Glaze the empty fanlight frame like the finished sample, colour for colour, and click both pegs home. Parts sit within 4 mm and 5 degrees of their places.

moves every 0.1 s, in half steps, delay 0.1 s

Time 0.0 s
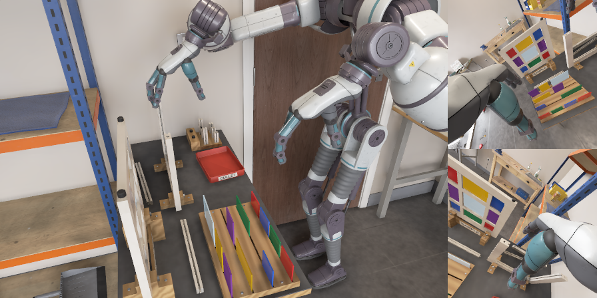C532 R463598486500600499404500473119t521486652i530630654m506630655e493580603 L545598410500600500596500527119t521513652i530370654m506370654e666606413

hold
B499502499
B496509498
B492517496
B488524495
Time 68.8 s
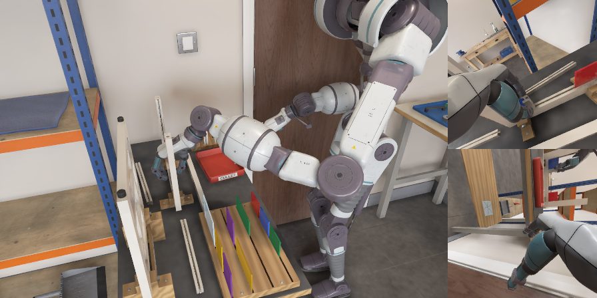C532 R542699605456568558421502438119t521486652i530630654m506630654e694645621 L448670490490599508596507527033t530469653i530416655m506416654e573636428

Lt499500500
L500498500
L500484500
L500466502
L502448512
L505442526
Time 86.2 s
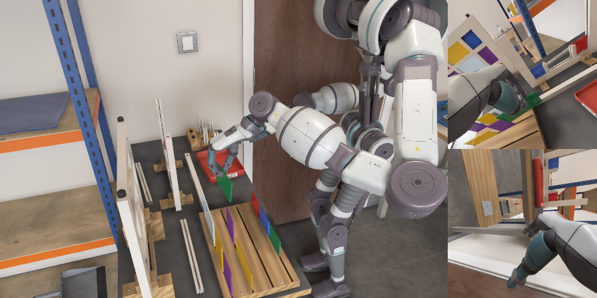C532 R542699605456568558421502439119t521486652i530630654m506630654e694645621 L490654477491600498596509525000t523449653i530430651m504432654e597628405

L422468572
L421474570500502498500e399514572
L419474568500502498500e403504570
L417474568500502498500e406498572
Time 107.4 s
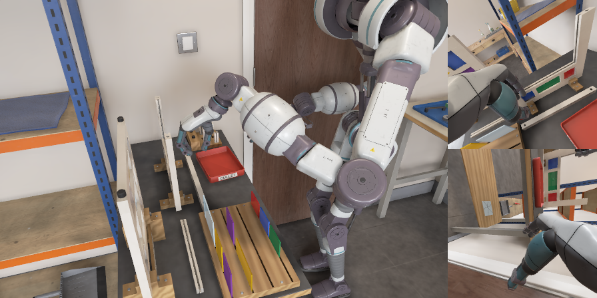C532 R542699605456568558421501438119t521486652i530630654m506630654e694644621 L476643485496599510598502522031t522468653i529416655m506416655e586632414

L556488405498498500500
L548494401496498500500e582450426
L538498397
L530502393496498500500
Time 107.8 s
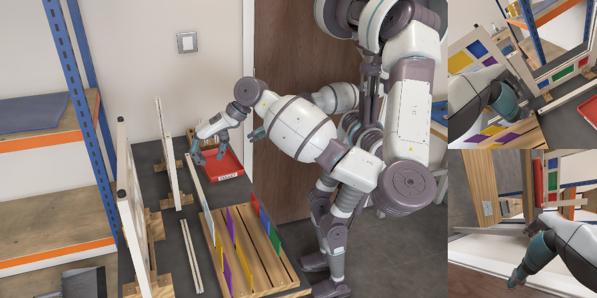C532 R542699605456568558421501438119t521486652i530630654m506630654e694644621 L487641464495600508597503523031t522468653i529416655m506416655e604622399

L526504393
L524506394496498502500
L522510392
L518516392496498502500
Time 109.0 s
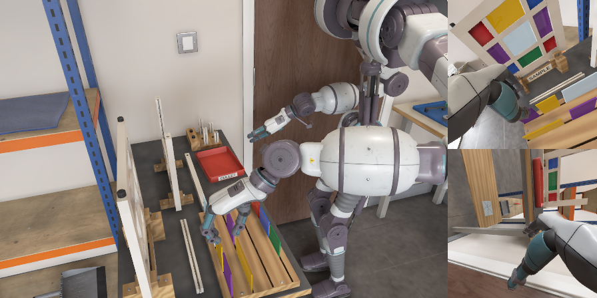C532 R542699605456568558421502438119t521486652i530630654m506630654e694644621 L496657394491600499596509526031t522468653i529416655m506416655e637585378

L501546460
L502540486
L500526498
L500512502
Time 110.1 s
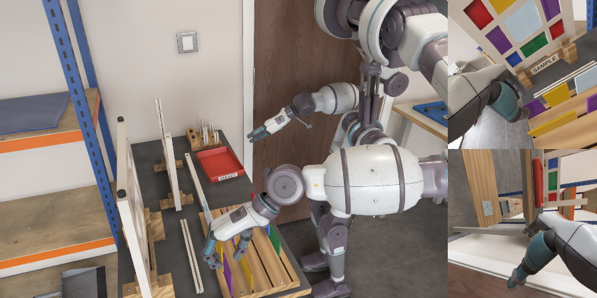C532 R542699605456568558421502438119t521486652i530630654m506630654e694645621 L496664391490599498596510526031t522468653i529416655m506416655e638589380

L500524502
L500526500
L500524500
L500518500
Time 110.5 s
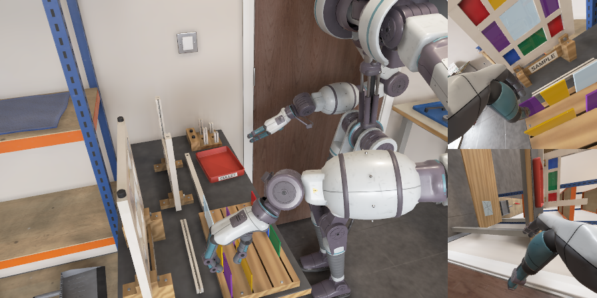C532 R542699605456568558421502438119t521486652i530630654m506630654e694645621 L496669391490599498596510526031t522468653i529416655m506416655e638593381

L500510500
hold
hold
Lt500491500i500508500m500508500
Lt500483498i501516495m500508501
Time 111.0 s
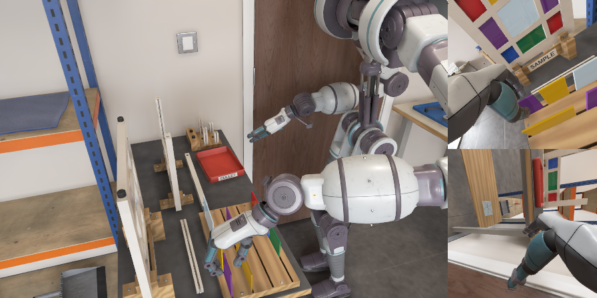C532 R542699605456568558421502438119t521486652i530630654m506630654e694645621 L496671391490599498596510526031t522468653i529416655m506416655e638595381

Lt501482498i501516495m500508501
Lt502482497i500515495m500509500
Lt502488498i499512496m500508499
Lt503482495i499513495
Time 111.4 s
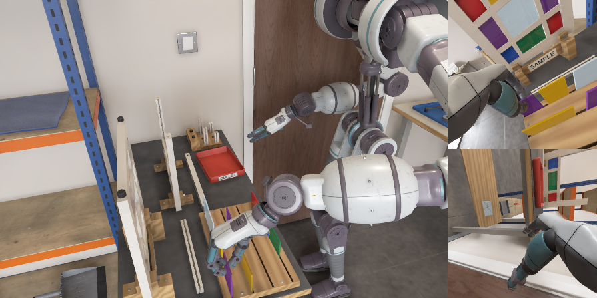C532 R542699605456568558421502438119t521486652i530630654m506630654e694645621 L496671391490599498596510526002t522451652i530431651m506428656e638594381

Lt504476491i499515493
Lt504474489m500503498
L500502500i500515493m500505498
Lm500506497
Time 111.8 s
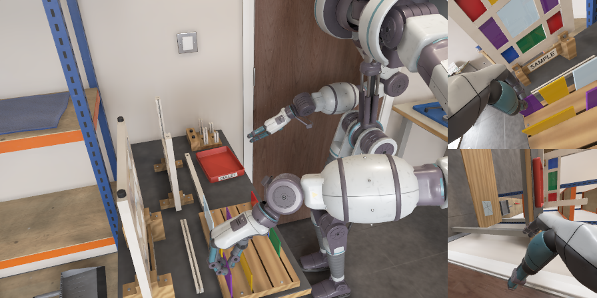C532 R542699605456568558421502438119t521486652i530630654m506630654e694645621 L496671391490600498596510526000t522449652i529431651m506430655e638594381

Lt504476490i500514494m501508496
hold
L500498500
L500484500
L500466500
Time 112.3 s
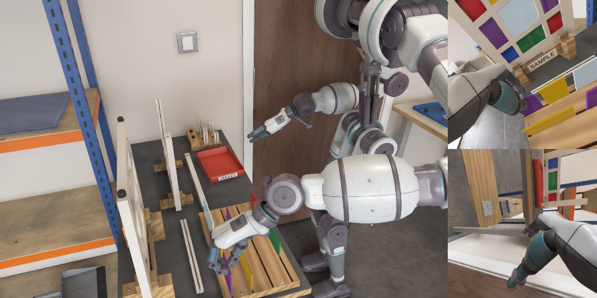C532 R542699605456568558421502438119t521486652i530630654m506630654e694644621 L496671391490600498596510526000t523449652i531431651m506430655e638593381

L506442502
L512430506
L518444508t504476490m500502500e506420480
L520466508m499504499
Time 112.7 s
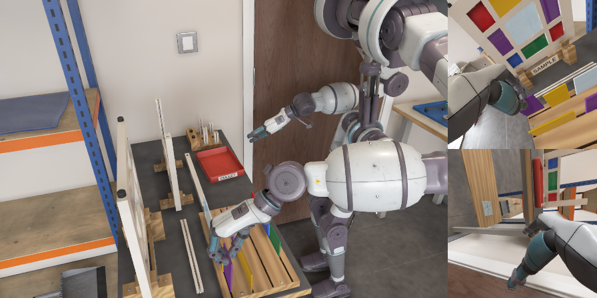C532 R542699605456568558421502438119t521486652i530630654m506630654e694645621 L498658392490599497596511526000t523449652i531431651m506430655e640580377

L520476508m499505499
L518474506m499508497e490398486
L518476508502502498500m501510495e470362487
L518474512m502512494e462358495
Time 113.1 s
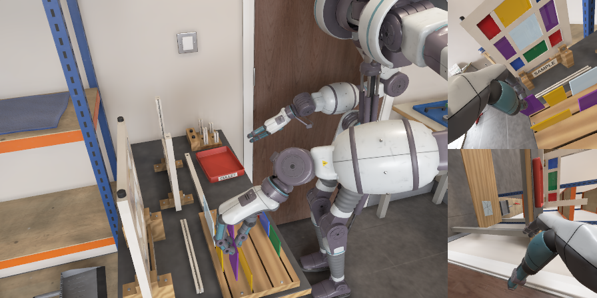C532 R542698605456568558421502438119t521486652i530630654m506630654e694645621 L502653394490599498596510526000t522449653i530431651m504430656e637558375

L524472516e468368501
L533450527e484370514
L545438535502500498500
L541434557502502498500
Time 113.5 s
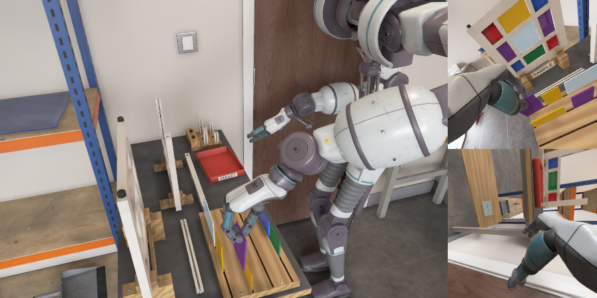C532 R542698605456568558421501438119t521486652i530630654m506630654e693645621 L508645399490600498596510525000t523449653i530431651m506431655e633531377

L528448581502502496500
L504460598502502496500e488492502
L484474604502502496500e478542490
L480490586e484578482
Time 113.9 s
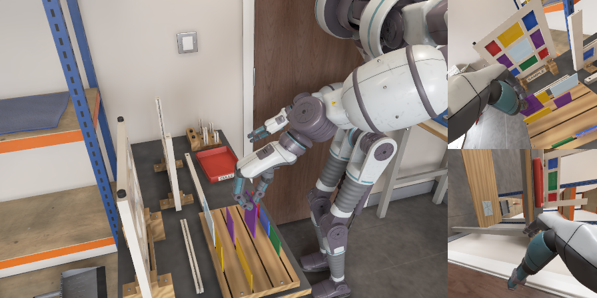C532 R542699605456568558421502438119t521486652i530630654m506630654e694644621 L512634417492600499597508524000t523449653i531431651m506431655e632529377

Re498504500 L483488556e490566488
Re500502500 L489494540502500500500e478522498
L491494538
L487494542502502500500
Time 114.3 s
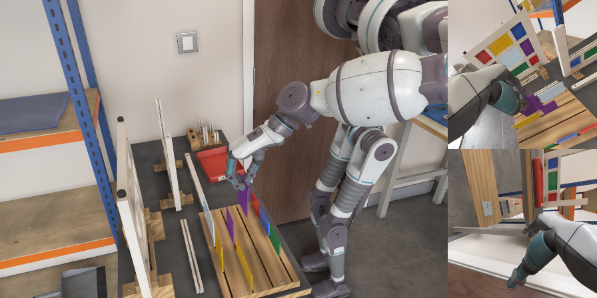C532 R542699605456568558421502438119t521486652i530630654m506630654e694644621 L509633429493600500597507524000t523449653i531431651m506431655e627537376

L481490556502502500500
L476492576e389398536
L474492593502502498500
L468486605
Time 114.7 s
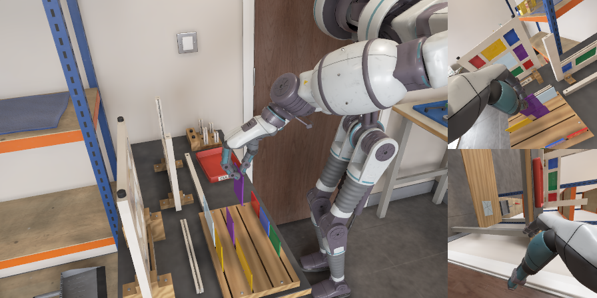C532 R542698605456568558421501438119t521486652i530630654m506630654e693645621 L505630442493600501597507523000t523449653i531431651m506431655e607521382

L472498607502502496500
L470486607
L470486605504502500500
L466488605
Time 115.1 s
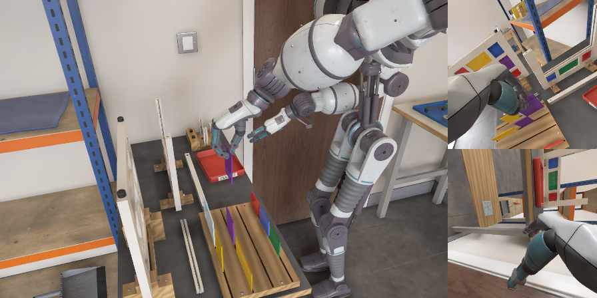C532 R542699605456568558421502439119t521486652i530630654m506630654e694645621 L498629466495600502597504522000t523449653i531431651m506431655e582512393

L456490599502502498500
L438494589502502498500
L421498570
L405504544e429506555
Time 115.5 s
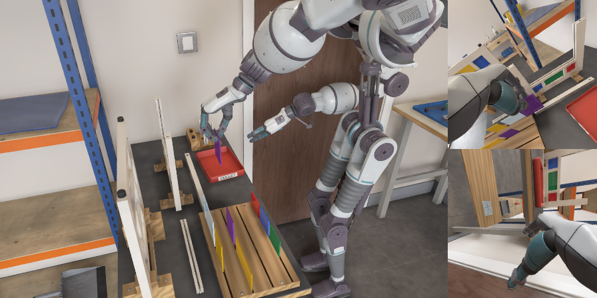C532 R542699605456568558421502439119t521486652i530630654m506630654e694645621 L487627487496600504598503521000t523449653i531431651m506431655e560508409

L394508518502500500500e443514543
L390512500502502500500e455528527
L390508490502502500500e466544511
L402520484e468546509
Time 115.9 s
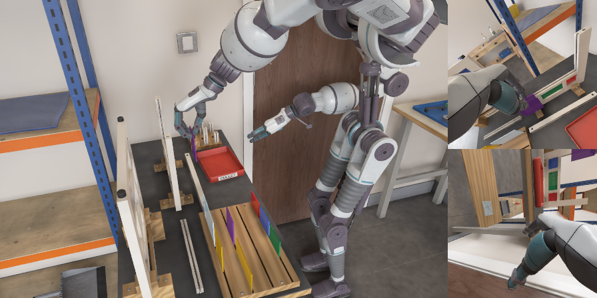C532 R542698605456568558421502438119t521486652i530630654m506630654e694645621 L464629491497600505598502520000t523449653i531431651m506431655e549513416

L422528482
L450528483
L478530484
L494520488
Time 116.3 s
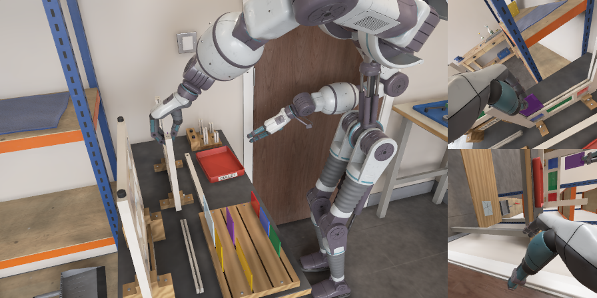C532 R542699605456568558421502438119t521486652i530630654m506630654e694645621 L450635488498600505598501520000t523449653i531431651m506431655e544519419

L500508492
L500502496
hold
hold
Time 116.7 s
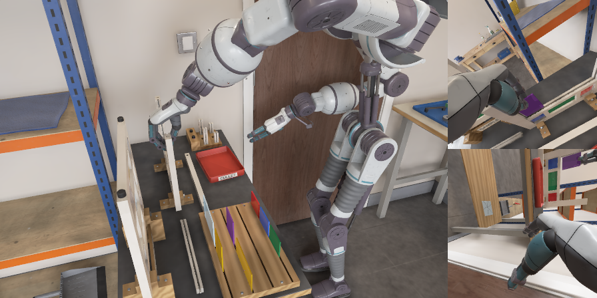C532 R542699605456568558421502438119t521486652i530630654m506630654e694644621 L450637487497600505598501520000t523449653i531431651m506431655e544520419

hold
hold
L502502502500500502500
L502506504500500504500
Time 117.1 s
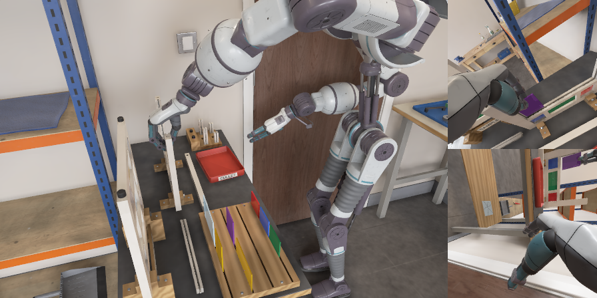C532 R542699605456568558421502438119t521486652i530630654m506630654e694645621 L450637487496600505598503520000t523449653i531431651m506431655e544520419

L502508502
L502508500
L502508498
L500508498
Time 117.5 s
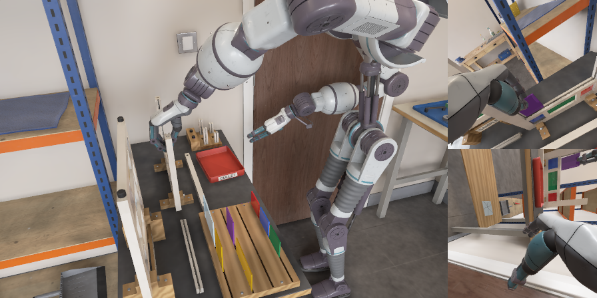C532 R542699605456568558421502438119t521486652i530630654m506630654e694644621 L450639487496600505598503520000t523449653i531431651m506431655e544522418

L500506500
L500506500
L500506498498500500500
L502504494
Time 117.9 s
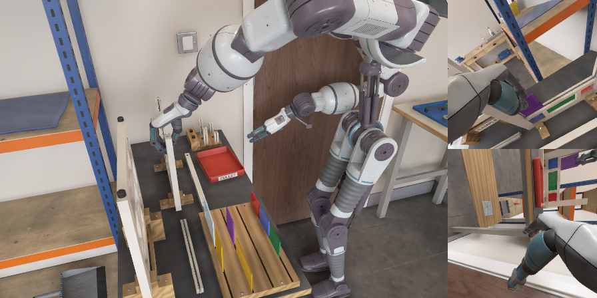C532 R542699605456568558421502438119t521486652i530630654m506630654e694644621 L450640487496600505598503520000t523449653i531431651m506432655e543523418

L502500494498500498500
L502500494
L502500494498500500500
L502502494496500500500
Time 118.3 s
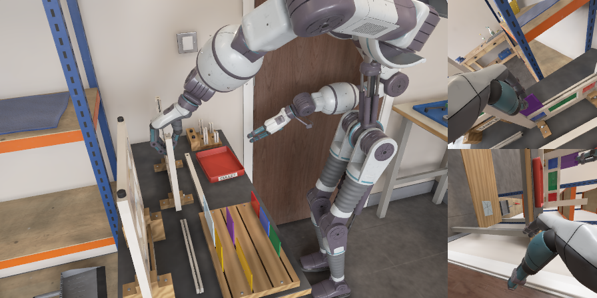C532 R542699605456568558421502438119t521486652i530630654m506630654e694645621 L450641486496600503598503520000t523449653i531431651m506432655e543522418

L500500496
L500500498
hold
L500500498
hold
L500500500
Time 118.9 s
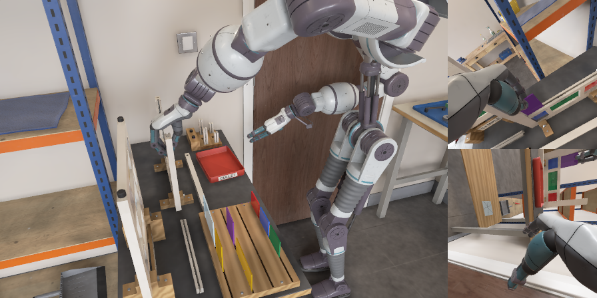C532 R542699605456568558421502438119t521486652i530630654m506630654e694644621 L450641485497600502598503520000t523449653i531431651m506432655e543522418

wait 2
Lt500513501i500493500m500492500
Lt501511500i499493500m501492500
Lt503510499i498493499m501492499
Lt500514499i499493499m501492499
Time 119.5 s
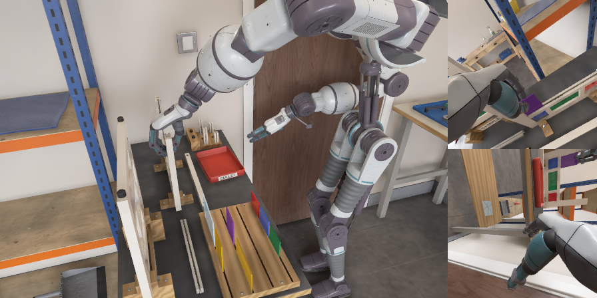C532 R542699605456568558421502438119t521486652i530630654m506630654e694645621 L450641485496600502598503520014t524459653i530425651m507424654e543522418

Lt498511500i500490501m499491500
Lt496507501i501493503m499493501
Li501499502
Li500501502
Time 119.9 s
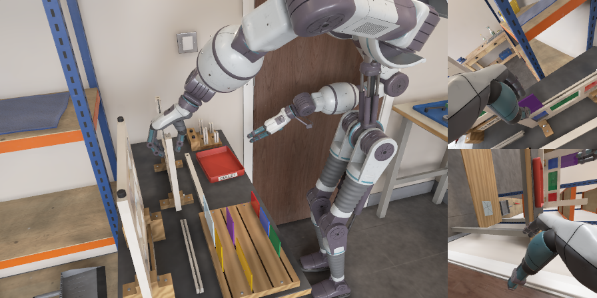C532 R542699605456568558421502438119t521486652i530630654m506630654e694644621 L450641485497600502598503520032t522469653i530416653m506416654e543522418

Li500500501
hold
Li500499501
hold
L500498500
L500484500
L500464500
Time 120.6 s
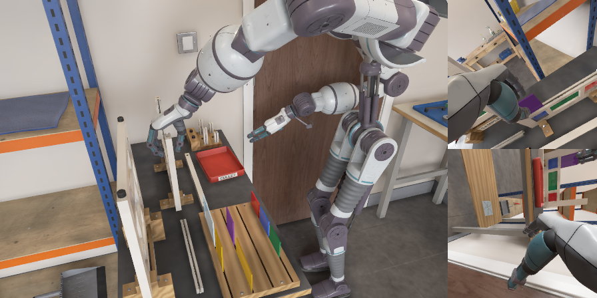C532 R542699605456568558421502438119t521486652i530630654m506630654e694644621 L450641485497600502598503520032t521468653i530416655m506416655e544521418

L498434498
L496410494
L496396486502498500500
L502400476504498500500
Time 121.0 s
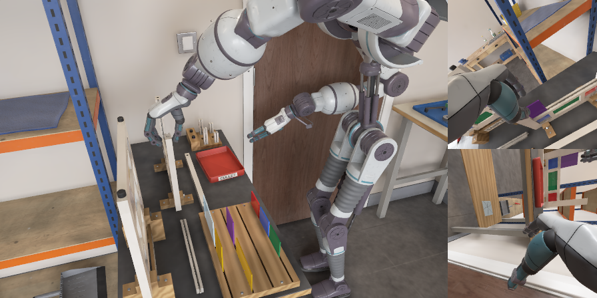C532 R542699605456568558421502438119t521486652i530630654m506630654e694645621 L450625484496600502598503520032t521468653i530416655m506416655e550511417

L525426455506496500500
L549456435506494500500
L568490425506494502500
L576514426506496502500e586532422
